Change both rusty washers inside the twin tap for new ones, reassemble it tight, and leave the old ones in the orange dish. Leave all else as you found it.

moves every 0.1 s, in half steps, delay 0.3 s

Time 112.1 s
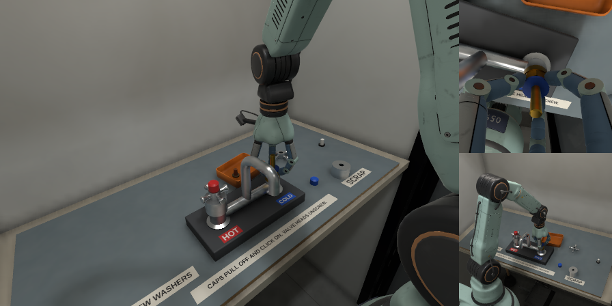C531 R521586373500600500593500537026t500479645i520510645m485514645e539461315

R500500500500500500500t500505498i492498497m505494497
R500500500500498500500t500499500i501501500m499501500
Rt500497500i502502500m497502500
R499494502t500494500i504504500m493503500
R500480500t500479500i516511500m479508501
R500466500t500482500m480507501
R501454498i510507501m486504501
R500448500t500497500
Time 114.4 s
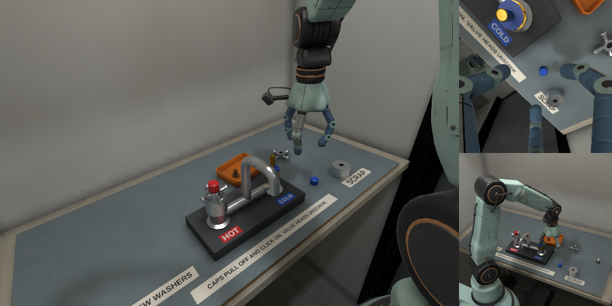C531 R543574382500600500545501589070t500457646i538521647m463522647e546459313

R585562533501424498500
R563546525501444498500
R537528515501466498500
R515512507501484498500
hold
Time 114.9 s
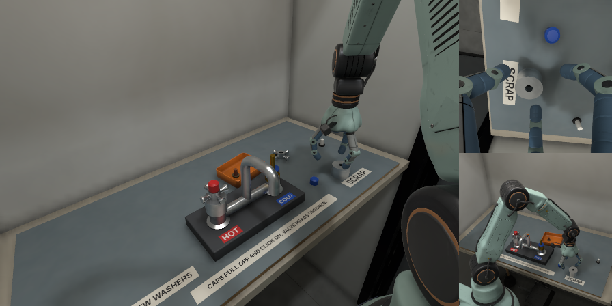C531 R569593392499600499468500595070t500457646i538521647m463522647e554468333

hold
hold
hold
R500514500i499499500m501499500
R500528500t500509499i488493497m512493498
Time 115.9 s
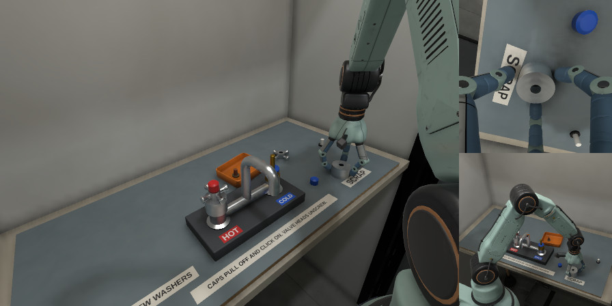C531 R574602394500600500454500589057t500462646i531518646m469518646e557473340

Rt500498500i504502500m497502500
R500500500t500507500i495497500m506497500
R500502500t500512500i490494500m510494500
Rt500512500i490494500m510494500
Rt500505500i493496500m507496500
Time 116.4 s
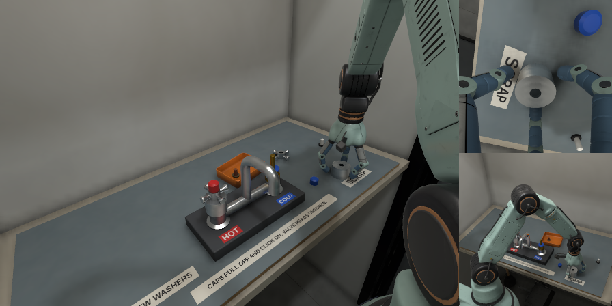C531 R574604394500600500454500589063t500461647i534520646m466520647e557474341

Rt500505497i494496497m507496497
Rt500514494i483490492m517490492
R500498500t500522490i475485486m526485485
R500484500i475486487m525485486
R498468499500496500500m524485487
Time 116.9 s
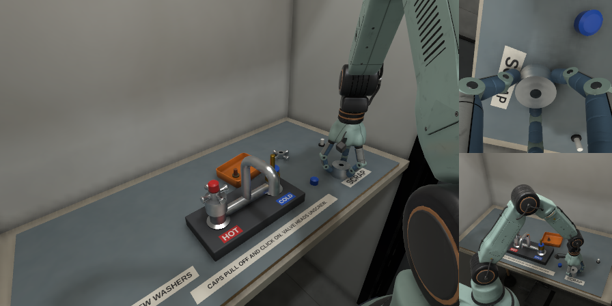C531 R574604394500600500454500589044t500470647i526515647m474515647e557474341

R484452494500486500500
R468442488500472500500
R449442480500454500500
R435446474500440500500
R422442468500428500500
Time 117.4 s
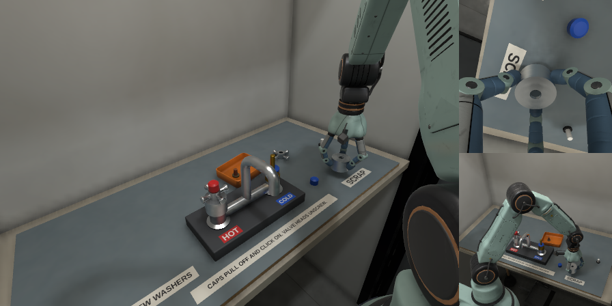C531 R571596393500600500447500585042t500471646i525514646m475515646e556471337

R412436465499420502500
R406434462499416502500
R406434462500414500500
R409436465500416500500
R411436466497418500500
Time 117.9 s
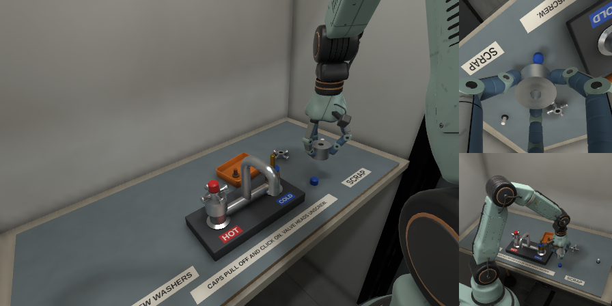C531 R551579385500600501407500536042t500471646i525514646m475515646e548462320

R424446472497430500500
R436458477499442502500
R449480480499452502500m523484487
R456500484499460502500
R474524491499476502500
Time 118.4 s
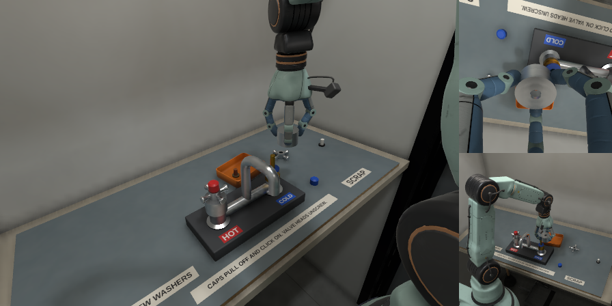C531 R528563376501600500407501464042t500471646i525514646m475515646e544456304

R490544497
R500550500
R502548501
R500544500
R500534500
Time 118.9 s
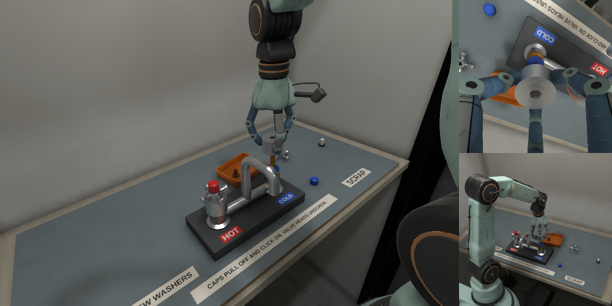C531 R520568373500600500418500443042t500471646i525514646m475515646e543457304

R500518500
hold
hold
R500500500
hold
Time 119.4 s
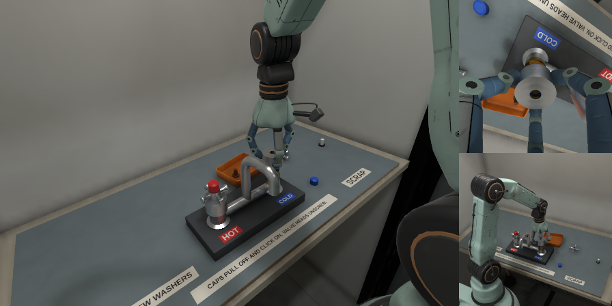C531 R520577373500600500418500443042t500471646i525514646m475515646e541458310

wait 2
R500502500
R500506500
R500510500
R500512500
R500510500
R500508500
R500510500m523483487
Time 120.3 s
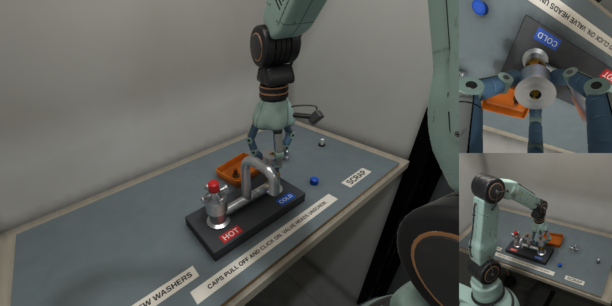C531 R520578373500600500418500443042t500471646i525514646m475515646e541459311

R500510500
R500510500
R500510500
R500510500
R500510500
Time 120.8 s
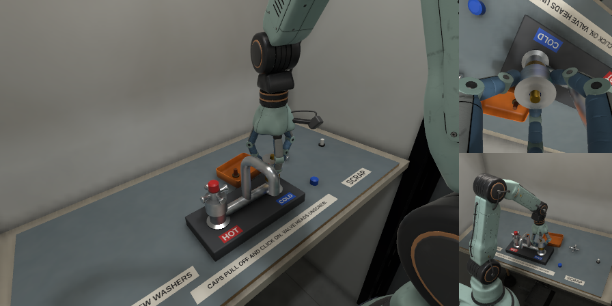C531 R520581373500600500418500443042t500471646i525514646m474514646e540459312

R500510500
R500510500
R500510500
R500510500
R501510498
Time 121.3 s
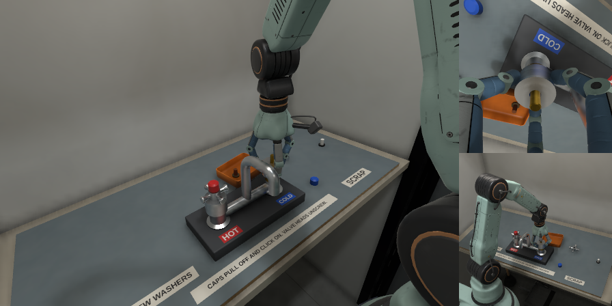C531 R520584373500600500418500443042t500471646i525514646m474514646e539460314

R501510498
R500508500
hold
hold
R500500500t500510496i488492495m513491495
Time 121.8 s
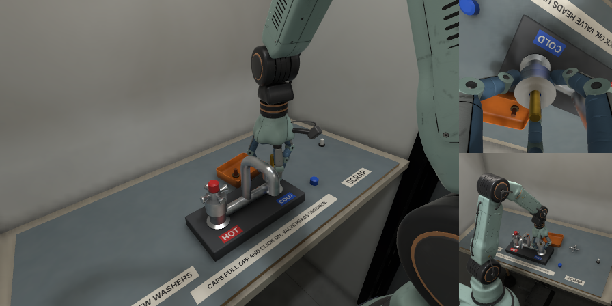C531 R520587373500600500418500443042t500471646i525514646m474514646e538461316

R500498500t500501500i499500500m501500500
Rt500498500i502501500m498501500
R499496502t500496500i503502500m497502500
R500482500t500490500i509505500m492505500
R500468500t500488500i511506500m490506500
R500456500t500492500m492505500
R500448500
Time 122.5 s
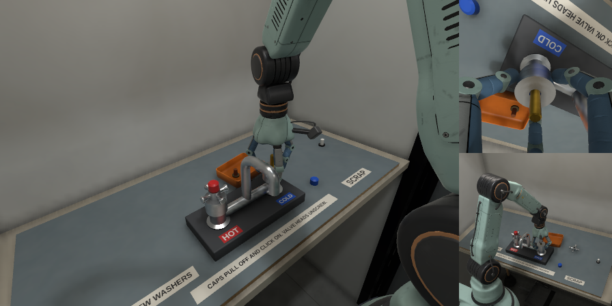C531 R520586373500600500418500443049t500467646i528516646m471516646e539461316

R500446500m499501500
R500446500
R500446500
R502446501
R504452508
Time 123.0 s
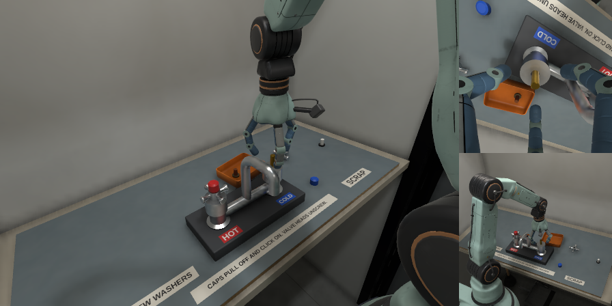C531 R520573373500600500418500443070t500457646i538522646m463521646e541458308

R506462518
R510492532
R514522546
R520548567
R525566579
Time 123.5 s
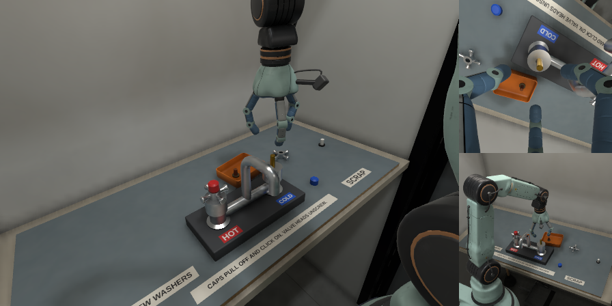C531 R521561376500600500418500443070t500457646i538522646m463522646e544456302

R528576587
R529580593
R530582594
R530582594503498500500
R530580594
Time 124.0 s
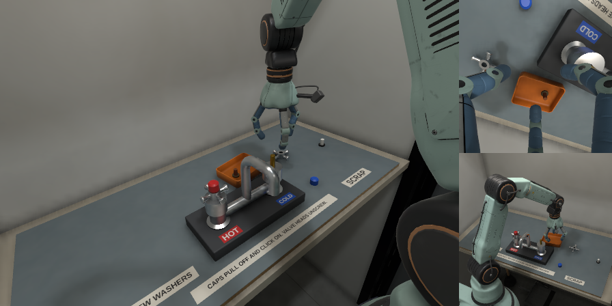C531 R528576396500600499418500443070t500457646i538522646m463522646e540464323

R528574587
R521556565
R513536540
R506516518
hold
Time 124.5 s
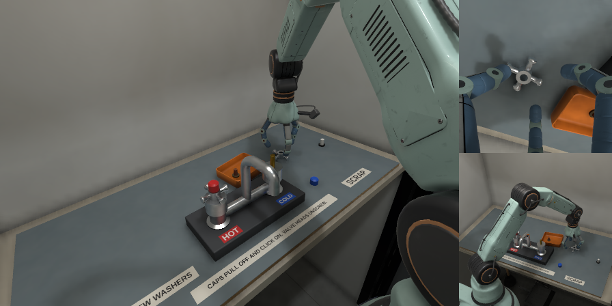C531 R536597420500600499418500442070t500457646i538522646m463522646e541482348

hold
hold
hold
R500510500
R500520500
R500522500
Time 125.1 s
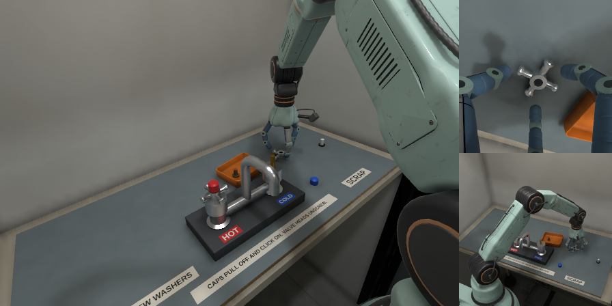C531 R537600423500600500418500442070t500457646i538522646m463522646e542487353

R500520500500498500500
hold
R500504500
hold
hold
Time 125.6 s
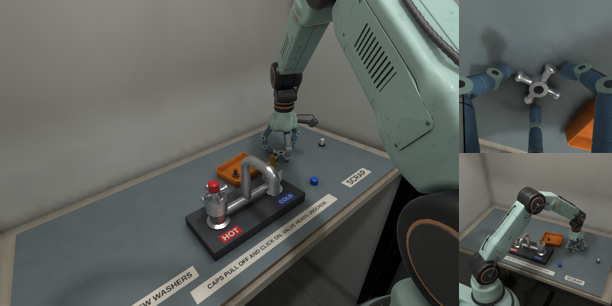C531 R537605423500600500419500442070t500457646i538522646m463522646e541489354

R500502500t500511500i490494500m510494500
hold
Rt500511500i490494500m510494500
Rt500503500i499500500m501499500
Rt500510497i490493497m511493496
Rt500519492i478486490m523485489
Rt500526489i470481484m531481483
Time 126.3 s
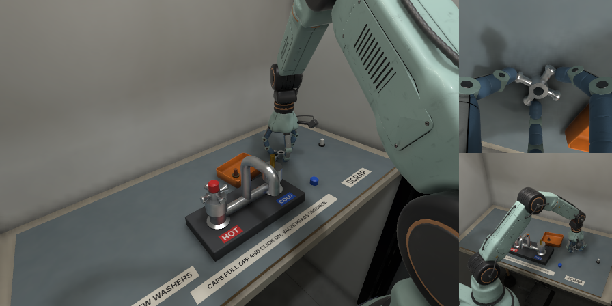C531 R537605423500600500419500442054t500465647i530518646m470518647e541489355

R500498500i474482485m522485487
R500484500t500527489i481484488m519483488
R500466497i483483489
R494448482m517482488
R489436464i483482488
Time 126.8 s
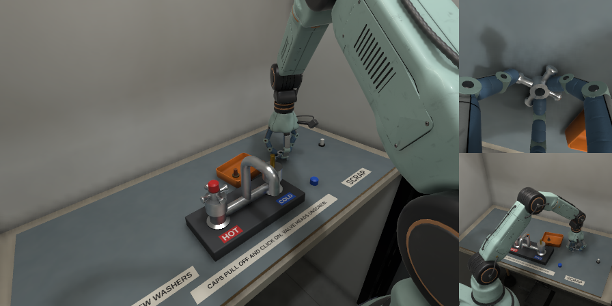C531 R537605423500600500419500442033t500468646i515515642m485515642e541489355

R483432446
R479436429
R473434417
R473430409497502500500
R469428403
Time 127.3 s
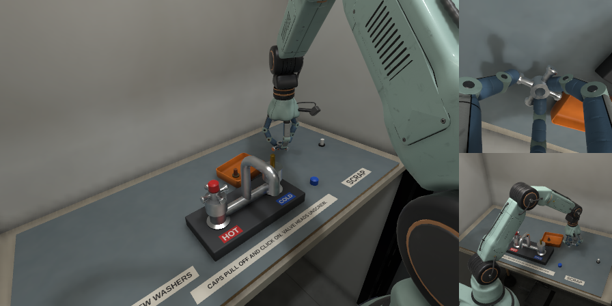C531 R535591416500600501419500442033t500469646i515515643m486516643e541479345

R469432403
R473442409
R475456418
R477474428
R483492443
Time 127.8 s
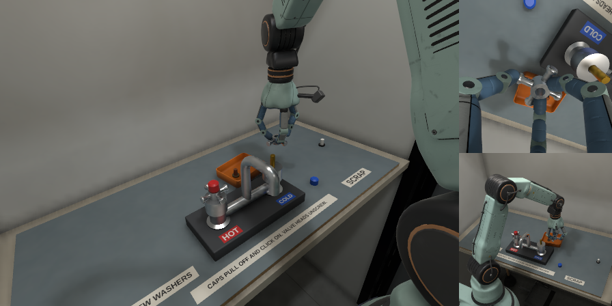C531 R527573392500600501418500443033t500469646i515515643m486516643e541462320

R487512466
R495526485i483481487m517480487
R498520496
R500506500
hold
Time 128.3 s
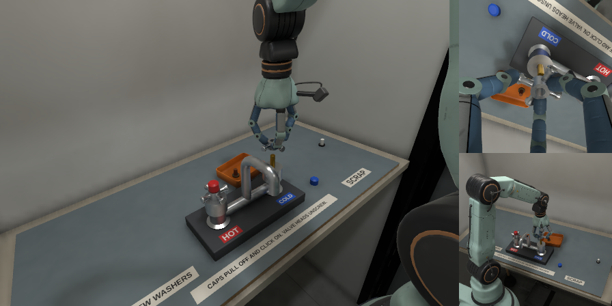C531 R522568374500600500418500443033t500469646i515515643m486516643e543457305

hold
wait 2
R500502500
R502504501i484480487m516480487
R502506501
R500508500
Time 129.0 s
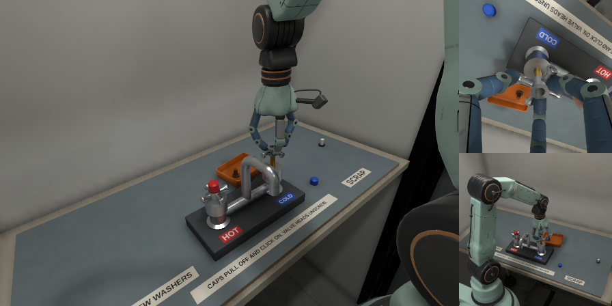C531 R521570374500600500418500443033t500469646i515515643m486516643e542457306

R500510500
R500512500
R500510500
R500510500
R500510500
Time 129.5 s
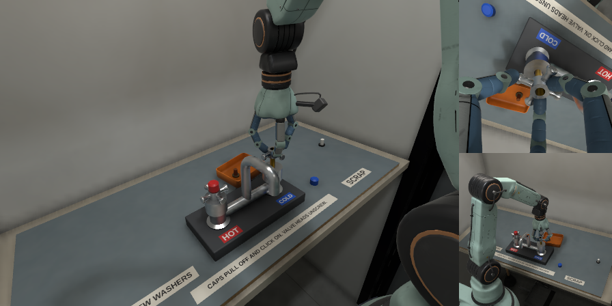C531 R522572374500600500418500443033t500469646i515515643m486516643e542458308

R500510500
R499510502
R500510500
R500510500
R500510500
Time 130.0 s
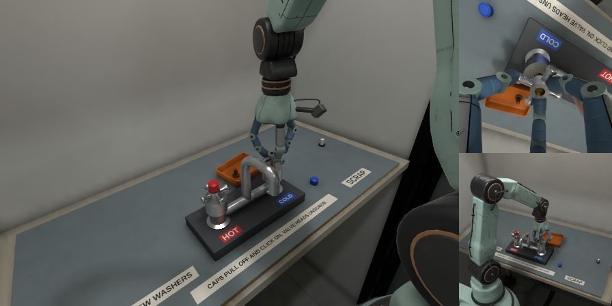C531 R522575374500600500418500443033t500469646i515515643m486515643e541458309

R500510500
R500510500
R500510500i485480487m515479487
R498508499
R500504500
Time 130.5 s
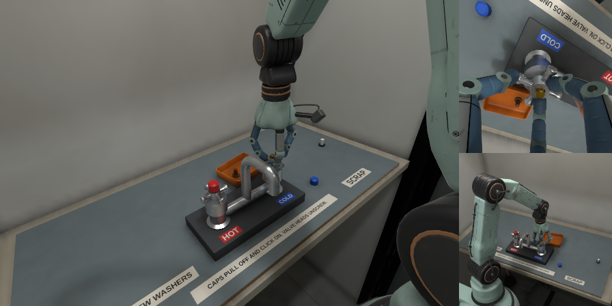C531 R522578374500600500418500443033t500469646i515515643m486515643e541459311

R500502500
hold
hold
Rt500521493i486488492m514488492
R500500500t500507498i496494498m504494498
Rt500499500i501500500m499500500
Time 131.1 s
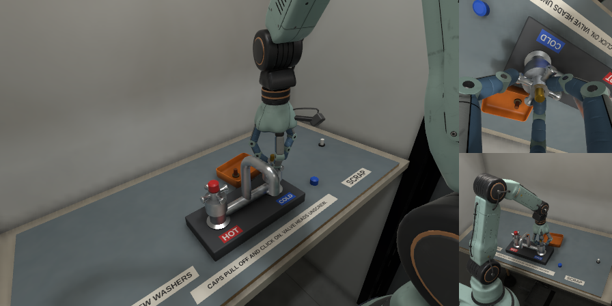C531 R521580374500600500418500443033t500468646i515515643m486515643e540459312

R500496500t500497500i503501500m497501500
R500486500t500496500i504503500m496503500
R500474500t500487500i519508502m481508502
R501460498t500489500i519507503m481506503
R503454500t500495500i515504502m484504502
R513458506i507501501m492501501
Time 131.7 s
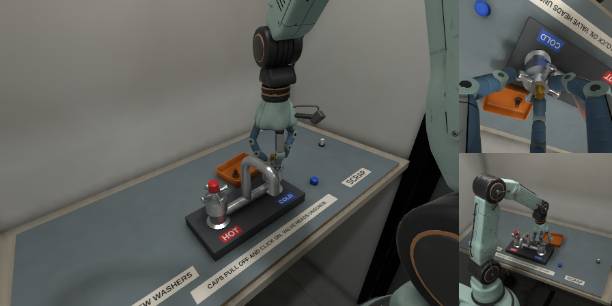C531 R521578374500600500418500443042t500464646i519517643m482517643e541459311

R529468512m496500501
R543486518i502500501
R554508523
R569526527501502498500
R578536529
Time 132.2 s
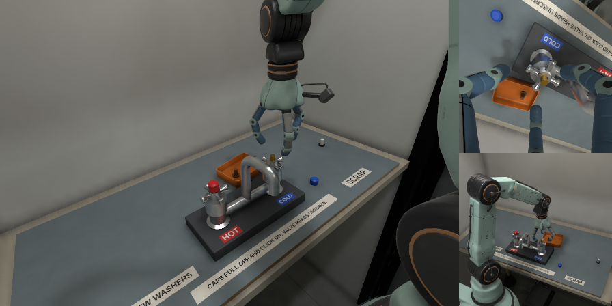C531 R526567376500600500418500443071t500456646i537522646m463522646e543457305

R569546524
R554554520
R541562517
R532568514
R529578512
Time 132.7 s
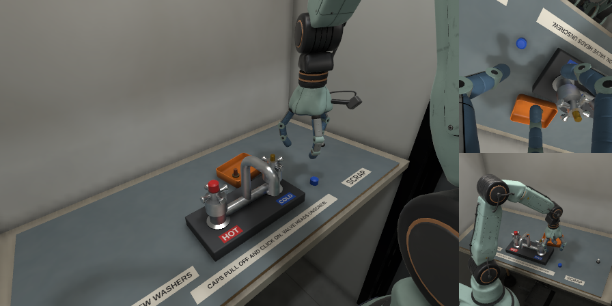C531 R544577382500600500418500443072t500456646i538522647m462522647e545459313

R526582509
R516566506
R506544502
R501520498
R500506497500500500500
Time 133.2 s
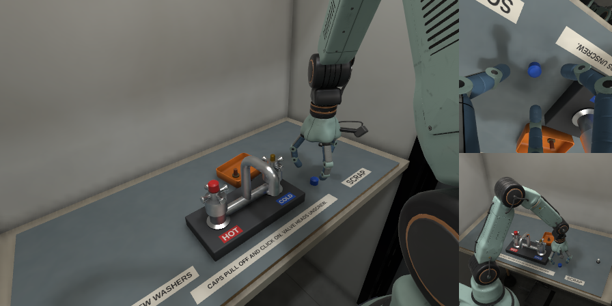C531 R552597386500600500418500443072t500456646i538522647m462522647e547466329

R500500500
hold
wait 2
R500508500t500512500i490494500m510494500
R499518502
R497524500t500512500i489494500m511494500
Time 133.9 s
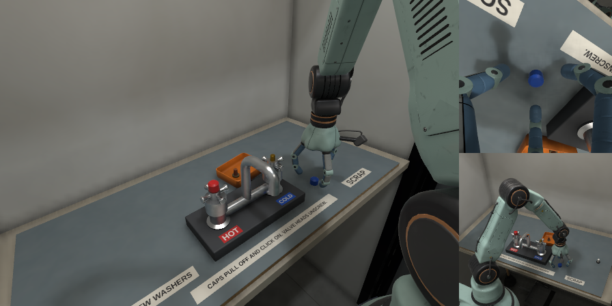C531 R553601386500600500418500443072t500456646i538522647m462522647e548469333

R497522500t500512500i489494500m511494500
R500514500t500512500i489494500m511494500
R500504500t500512500i489493500m511494500
Rt500512500i489493500m511493500
Rt500502499i496498498m503498498
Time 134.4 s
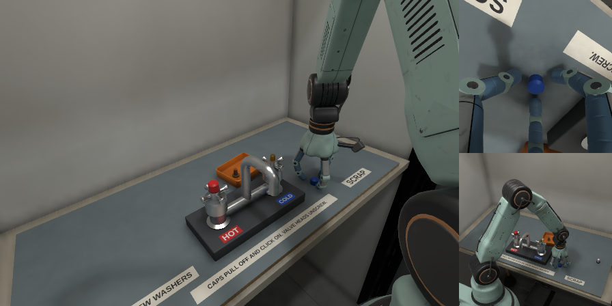C531 R552606386500600500418500443039t500473647i524514647m476514647e547471337

Rt500508496i489494494m511493494
Rt500514492i481489488m519489488
Rt500519490i477487485m523487485
R500498500i478488486m522488486
R500482500t500517491
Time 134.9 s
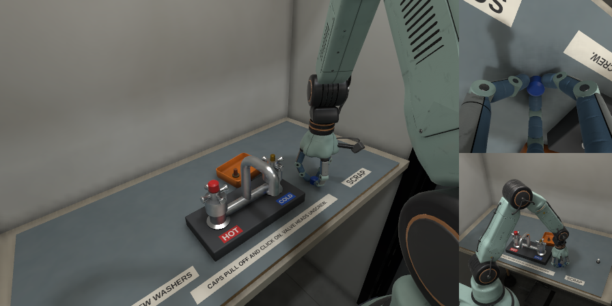C531 R552606386500600500418500443018t500483646i515508646m485508646e547471337

R498462499
R491438495m522487486
R481422492
R465412486
R450408481
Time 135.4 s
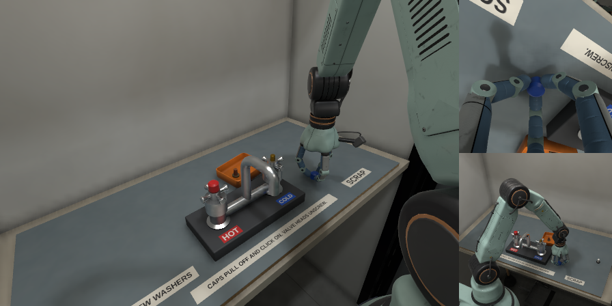C531 R552600386500600500418500443016t500485645i514508645m486508645e547469334

R439414477
R431422473
R427440469
R424454469
R431472473
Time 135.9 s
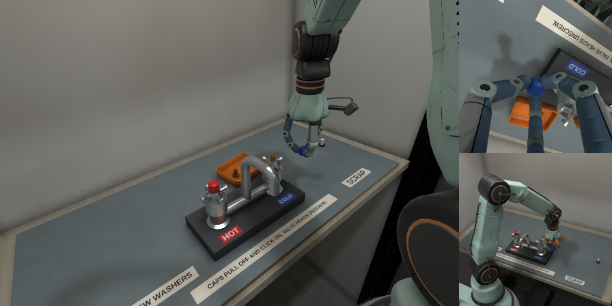C531 R540576381501600501418501443016t500485645i514508645m486508645e545460315

R443490478
R462512486
R481526494
R494522498
hold
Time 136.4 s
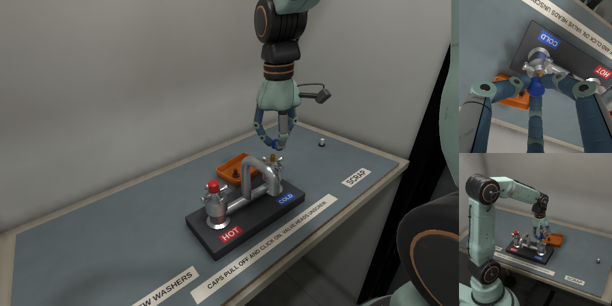C531 R522568374501600500418501443016t500485645i514508645m486508645e543457305

hold
hold
hold
hold
R502502501
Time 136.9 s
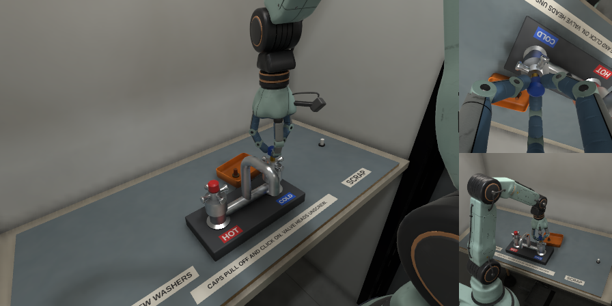C531 R520571373500600500418500443016t500485645i514508645m486508645e542457306

R503504503
R502508501
R500510500
R500512500
R500512500
R500512500
R500510500
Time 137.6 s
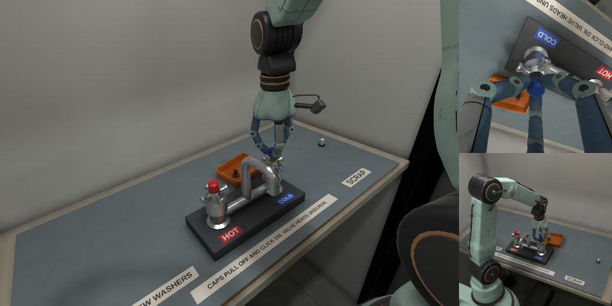C531 R521573373500600500418500443016t500485645i514508645m486508645e542458307

hold
hold
R500506500
R500508500t500517491i479488487m521486486
R500512500
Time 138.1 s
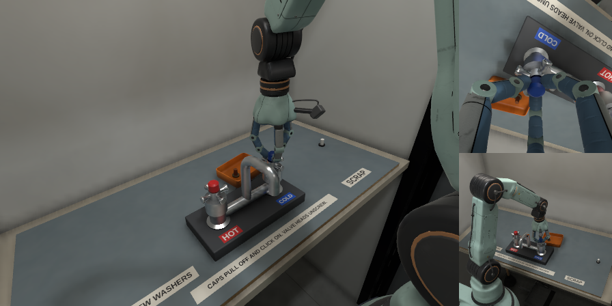C531 R521575373500600500418500443016t500485645i514508645m486508645e541458309

R500516500
R500520500
R500522500i478488486m522488486
hold
hold
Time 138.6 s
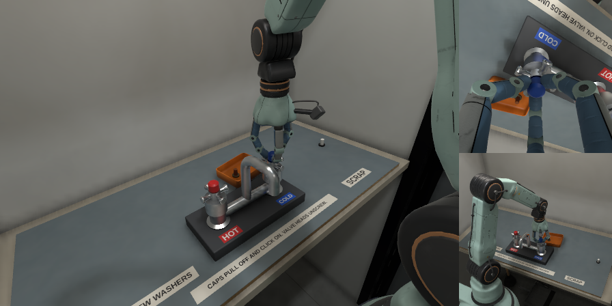C531 R521576374500600500418500443015t500485645i514508645m486508645e541458309

R500512500
R500506500
R500500500
R500494500
hold
hold
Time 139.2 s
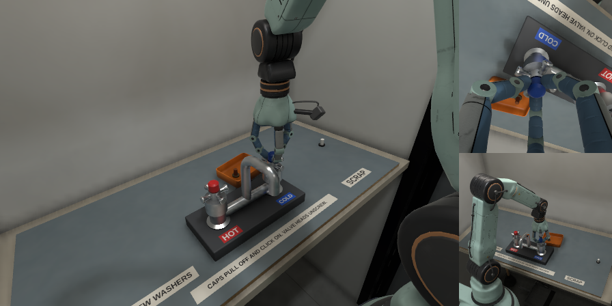C531 R521576374500600500418500443015t500485645i514508645m486509645e541458309

Rt500512494i483490490m517489490
R500498500t500504498i494496497m506496497
Rt500499500i501500500m499500500
R500496500t500497500i503501500m497502500
R500484500t500495500i504502500m496502500
R500470500t500482501i515509500m485508500
R500456500t500475501i522513500m479512500
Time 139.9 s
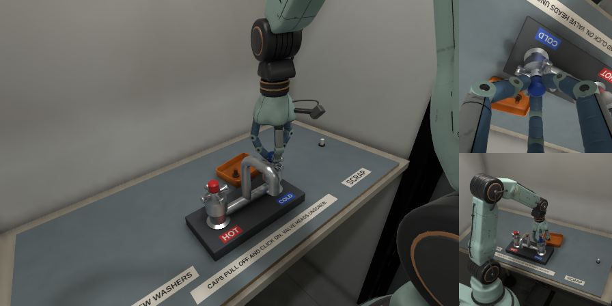C531 R521575374500600500418500443018t500484645i515509646m485510646e541458309

R498450499i518511500m483510500
R495446496500504500500t500489500i510506500
R489448491500510500500m496502500
R473462479500524500500
R452478467500540500500
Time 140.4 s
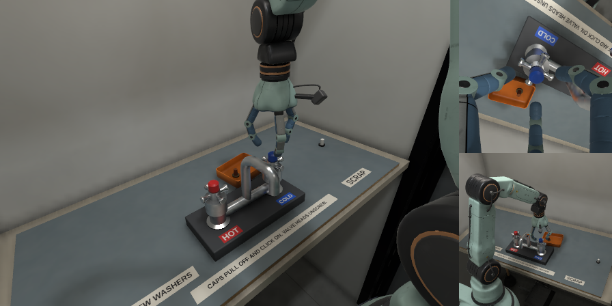C531 R521566373500600500418500443064t500460646i535520647m466520646e543456304

R434490454499556502500
R420498443499568502500
R413500436499576502500
R411502435499578502500
R423504445499566502500
